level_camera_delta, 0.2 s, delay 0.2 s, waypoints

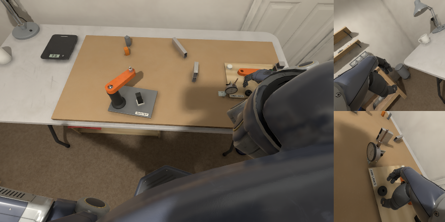R 425 654 457, 1 100 0, -66 0 75, 54, tips 15 12 124, 23 81 125, 6 81 126, -10 40 66, -22 39 60. L -632 476 105, -45 86 24, 76 51 -40, 40, tips 15 -19 125, 24 -74 125, 6 -74 126, -10 -40 66, -21 -39 59. Base. Head -27 63. Camera 708, 0 89 45, 100 0 0

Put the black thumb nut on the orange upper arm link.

R499526500500500500489t500509500i500496500m500495499r500500500l500500499 L499500500500501500501t500499500m500500500r500500500l500500499 B500500500
